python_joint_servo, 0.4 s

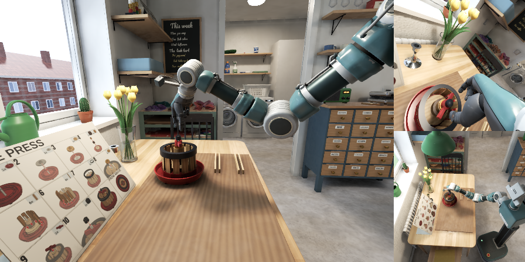R joints 22 37 25 85 -7 -96 46, 458 -620 977, 1 1 -100, 11 -99 -1, 31, tips 15 15 125, 15 79 125, 7 43 73, -10 41 66, -22 39 59. Torso joints 769. Base. Camera 595 99 1136, -28 -93 -24, -96 29 -1
arm.servo_j([0.387, 0.645, 0.441, 1.477, -0.114, -1.682, 0.811])
arm.gripper.move(0.031)
arm.move_thumb(0.015, 0.015, 0.125)
arm.move_index(0.015, 0.079, 0.125)
arm.move_middle(0.007, 0.043, 0.073)
arm.move_ring(-0.010, 0.041, 0.066)
arm.move_little(-0.022, 0.039, 0.059)
torso.move(0.769)
base.move(0.000, 0.000, 0.000)

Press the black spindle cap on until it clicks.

arm.servo_j([0.285, 0.676, 0.555, 1.763, -0.060, -1.908, 0.741])
arm.gripper.move(0.047)
arm.move_thumb(0.015, 0.004, 0.125)
arm.move_index(0.015, 0.090, 0.125)
arm.move_middle(0.007, 0.043, 0.074)
arm.move_ring(-0.010, 0.040, 0.066)
arm.move_little(-0.021, 0.039, 0.059)
torso.move(0.768)
